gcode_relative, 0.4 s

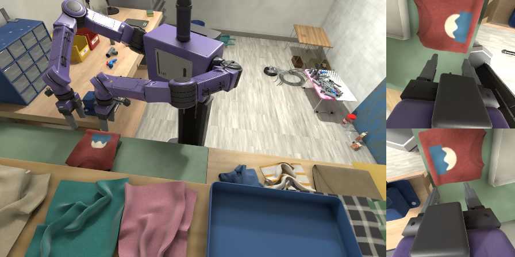R 505 -275 982, 9 14 -99, 90 41 14, 61. L 447 -149 982, 17 -5 -98, -90 -41 -13, 61. Base. Camera 796 457 1686, -58 -29 -76, -50 86 6

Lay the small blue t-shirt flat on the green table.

T1 G91 G1 X0.3 Y0.5 Z-0.1
T2 G91 G1 X-0.1 Y1.5 Z-0.2
M100 (base) 0.0 0.0 7.3
